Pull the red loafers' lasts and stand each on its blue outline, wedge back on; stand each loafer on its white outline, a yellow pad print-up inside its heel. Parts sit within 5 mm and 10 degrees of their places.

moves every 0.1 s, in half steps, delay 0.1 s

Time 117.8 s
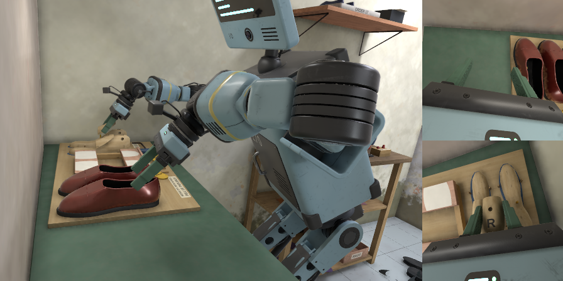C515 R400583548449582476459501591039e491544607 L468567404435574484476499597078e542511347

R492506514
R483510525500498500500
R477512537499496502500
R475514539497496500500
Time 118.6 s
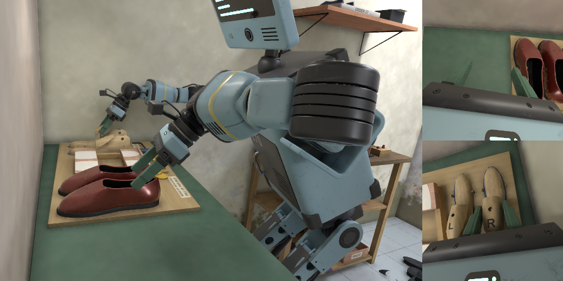C515 R393588559450582473456502590039e491546606 L468567404435574484476499597078e542511347

R498516503
R500516500
R500516500
R500514500
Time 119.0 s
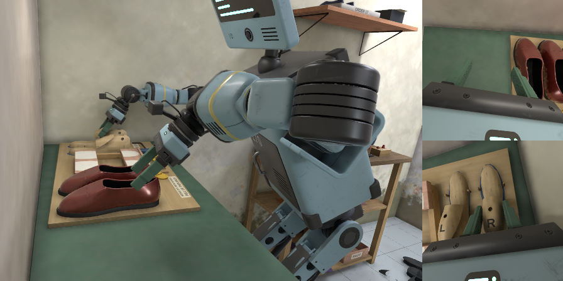C515 R392592560450582473455502589039e491547606 L468567404435574484476499597078e542511347

R500512500
R500510500
hold
R500502500
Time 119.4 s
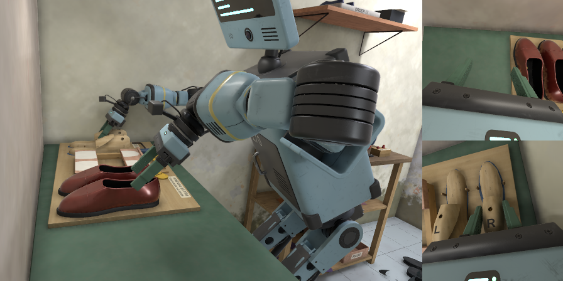C515 R392594560450582473455502589039e491548606 L468567404435574484476499597078e542511347

hold
hold
R500500500500500500516
hold
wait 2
